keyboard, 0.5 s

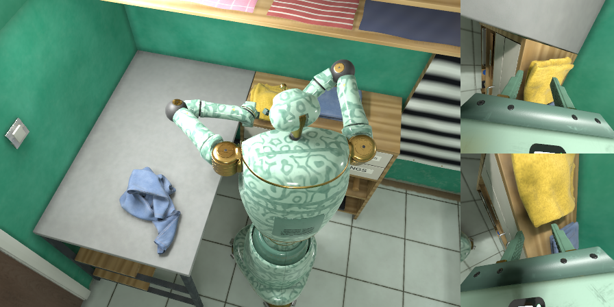R 217 1396 1085, 11 77 63, 15 -64 75, 56. L 65 1397 1112, 12 77 62, 14 -64 76, 56. Base. Camera 1501, -2 84 54, 100 2 0

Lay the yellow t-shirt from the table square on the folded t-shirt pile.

R> a1 f16 s6 i6 l1 L> a1 f16 s6 i6 l1
